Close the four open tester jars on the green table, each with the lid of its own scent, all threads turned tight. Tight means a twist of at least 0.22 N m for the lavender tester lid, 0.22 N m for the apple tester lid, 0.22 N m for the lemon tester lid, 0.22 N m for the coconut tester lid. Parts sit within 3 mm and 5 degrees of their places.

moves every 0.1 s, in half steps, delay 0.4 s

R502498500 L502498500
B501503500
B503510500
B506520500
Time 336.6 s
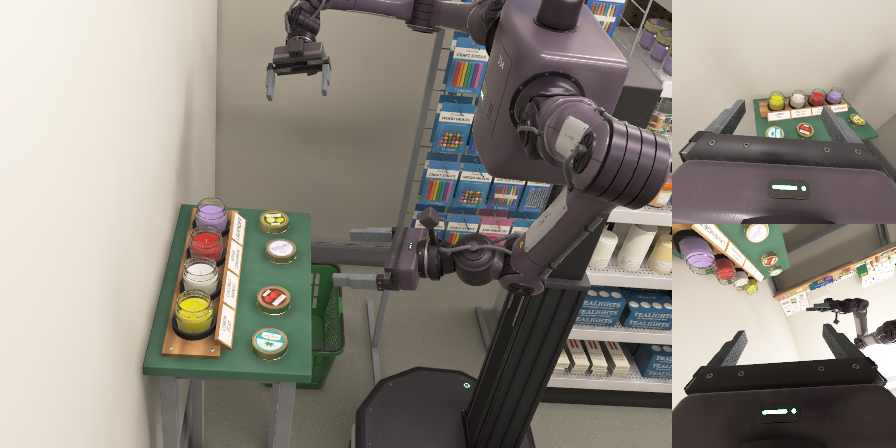C537 R496678598500537407596474490110e571653676 L521689478407527524525498597110e595604430

B510530500
B513539500
R500498490 B514546500
B516552500
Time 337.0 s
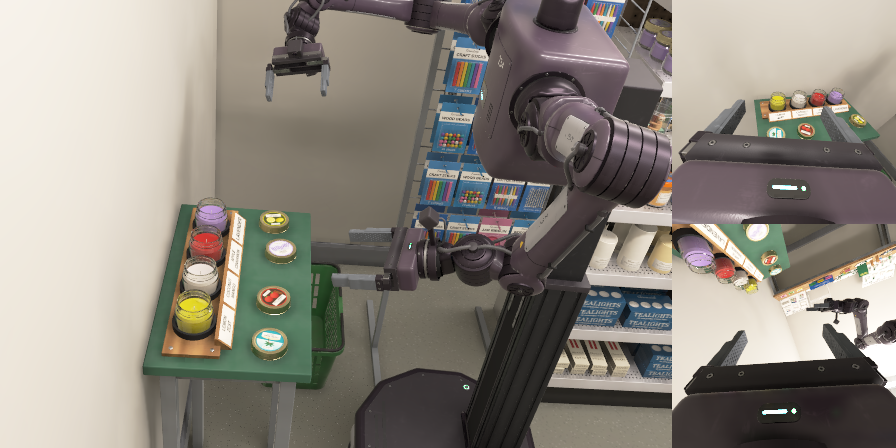C537 R495678595500537407596474490110e570653672 L520689476407528524525498597110e594604426

B518556500
B518559500
B518559500
L504500499 B518557500
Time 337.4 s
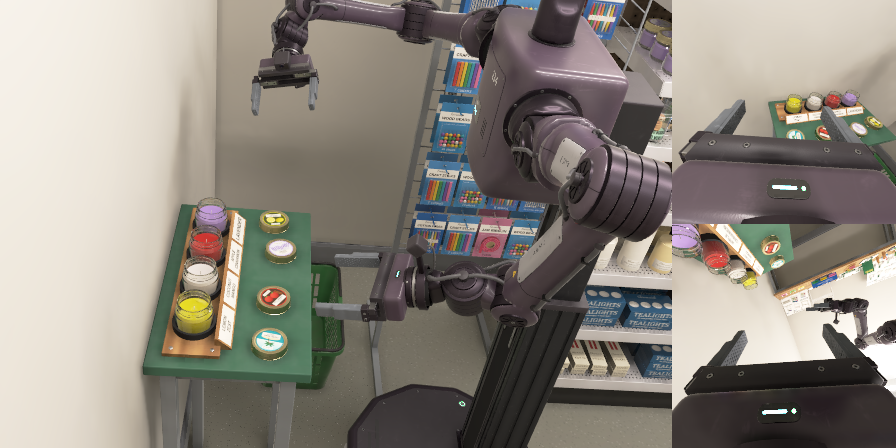C537 R487678574501537407596474490110e563653652 L512689455407528524525498597110e587604407

B517554500
B516550500
B514543500
B511535500
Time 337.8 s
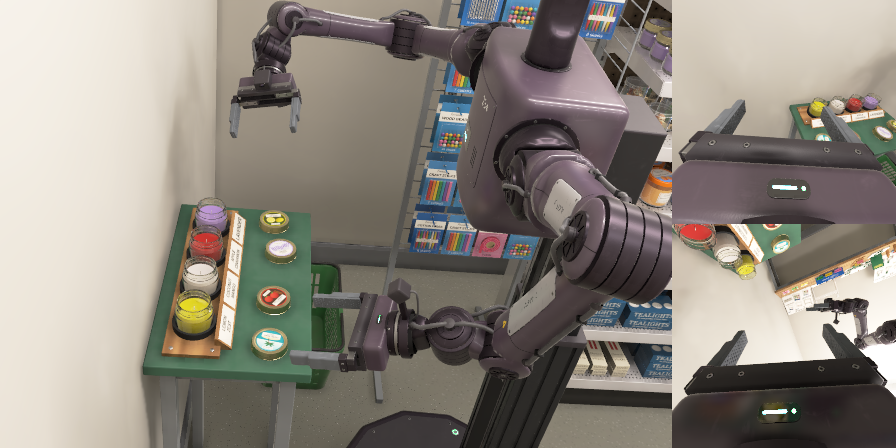C537 R480678552500537407596474490110e556653633 L505689432407527524525498597110e581604387

B508527500
B505517500
B502507500
hold
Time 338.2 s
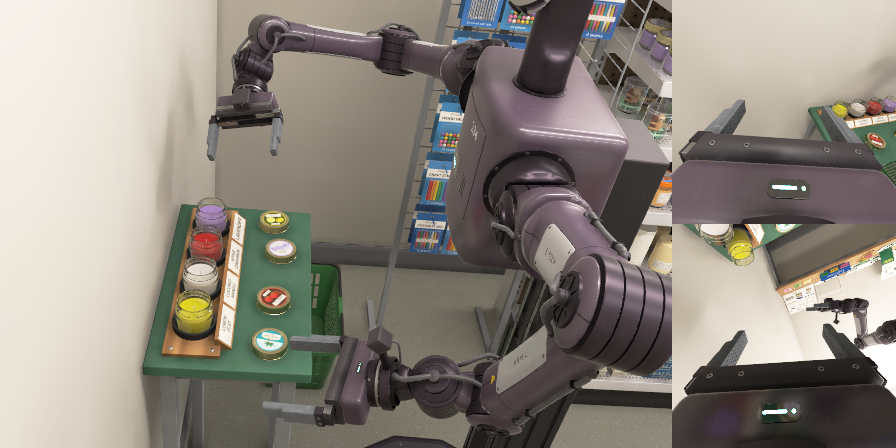C537 R472678528501537407596474490110e548653608 L497690409407528524525498597110e572604362

hold
R502500502
hold
hold
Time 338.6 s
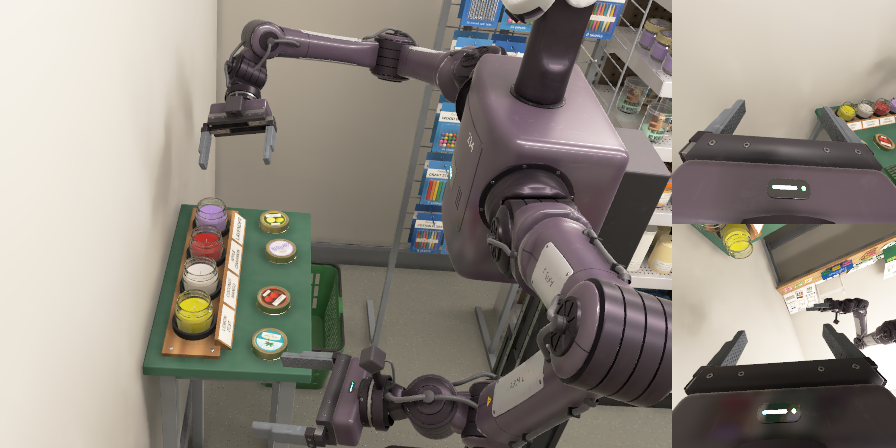C537 R471678524501537407596474490110e546653603 L496689405407527524525498597110e570604357

hold
hold
hold
hold
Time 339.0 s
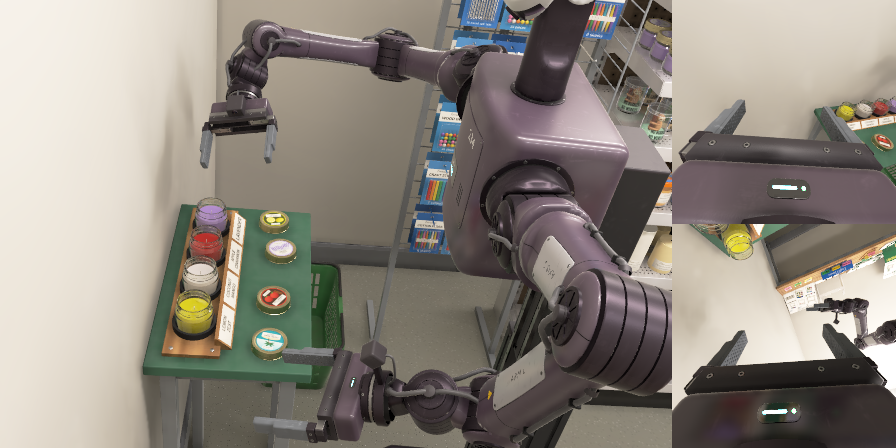C537 R471678525500537407596474490110e546653603 L496689406407528524525498597110e570604358

R507512509505510491473
R513528516511520480500
R518542523517532467500
R517550528521544456500
